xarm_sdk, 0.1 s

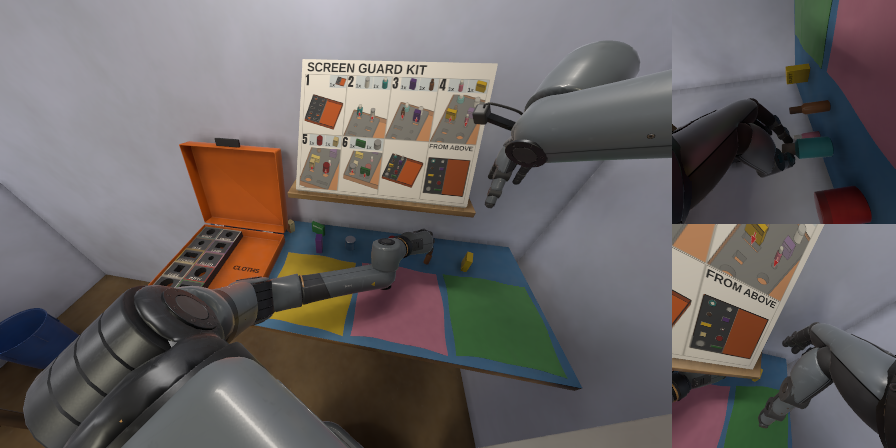R 629 4 377, 0 0 -100, 100 0 0, 96, tips 17 -13 122, 29 106 123, 6 107 125, -18 107 121. L 711 128 82, 81 32 -50, -46 87 -19, 4, tips 16 -31 124, 25 -59 125, 6 -44 65, -13 -41 57. Base. Head 35 42. Camera 119 48 629, 61 43 -67, 57 -82 0
right.set_servo_cartesian([629.0, 4.5, 376.8, -180.0, 0.0, 90.0])
right.set_gripper_position(850)
right.move_thumb(16.9, -12.7, 121.9)
right.move_index(29.1, 105.9, 123.5)
right.move_middle(5.6, 107.0, 124.6)
right.move_ring(-18.0, 106.8, 121.1)
left.set_servo_cartesian([711.4, 128.0, 82.3, -158.7, 57.8, -133.6])
left.set_gripper_position(33)
left.move_thumb(15.6, -31.0, 123.5)
left.move_index(24.5, -58.7, 124.9)
left.move_middle(5.6, -43.8, 64.7)
left.move_ring(-13.4, -41.3, 57.5)
base.move(0.0, 0.0, 0.0)
head.move(35.0, 42.0)

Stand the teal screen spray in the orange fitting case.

right.set_servo_cartesian([628.6, 4.6, 377.0, -180.0, 0.0, 90.0])
left.set_servo_cartesian([675.9, 112.8, 83.2, -158.7, 57.9, -133.6])
left.set_gripper_position(0)
left.move_thumb(18.2, -42.4, 120.7)
left.move_index(23.6, -47.8, 120.9)
left.move_middle(5.6, -44.8, 63.0)
left.move_ring(-13.3, -41.4, 57.4)
